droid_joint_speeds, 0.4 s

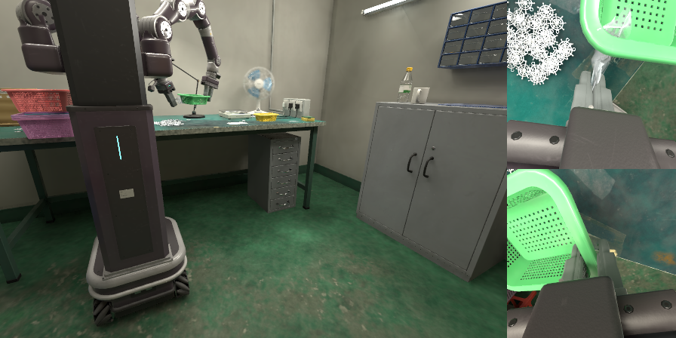R joints 50 48 13 89 9 44 -78, 322 -470 908, -8 26 -96, 34 -90 -28, 17. L joints -63 38 42 74 45 -1 -45, 295 -268 881, 21 -39 -89, -89 -45 -1, 4. Torso joints 769. Base. Camera -1108 -65 963, 84 -43 -32, -45 -89 2

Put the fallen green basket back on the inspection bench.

[0.01, 0.02, -0.01, -0.03, -0.01, 0.02, 0.00, 0.90, 0.00, 0.00, 0.00, 0.00, 0.00, 0.00, 0.00, 0.99, 0.000, 0.000, 0.000, 0.000]
